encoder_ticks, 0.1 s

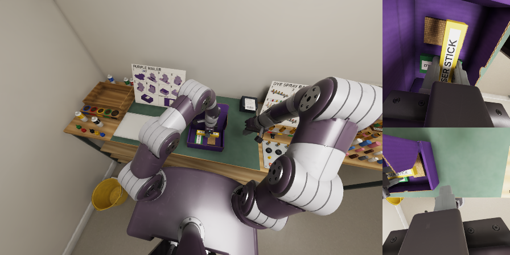R joints 12 13 28 109 30 27 -41, 417 -214 1065, 14 21 -97, 5 -98 -20, 0. L joints -28 47 18 86 0 30 -59, 439 -14 944, -3 1 -100, -100 -5 3, 25. Torso joints 825. Base. Camera 11 11 1687, 52 10 -85, 19 -98 0
2186,2199,2361,3293,2387,2360,1584,0,1729,2588,2255,3028,2053,2390,1372,25,825,0,0,2048

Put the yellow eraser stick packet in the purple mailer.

2186,2198,2361,3294,2388,2360,1583,0,1728,2657,2266,2981,2059,2348,1367,22,825,0,0,2048
